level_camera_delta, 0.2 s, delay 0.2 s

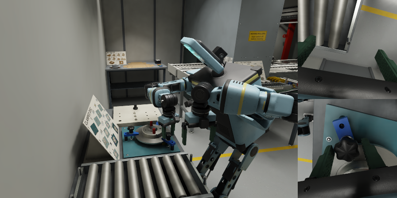R 103 546 911, 0 100 0, -81 0 -58, 51. L 200 423 662, 0 100 0, 98 0 18, 110. Base. Camera 622, 0 34 94, 100 1 0

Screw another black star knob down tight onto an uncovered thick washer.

R501500500500426500500 L500500500 B500500500
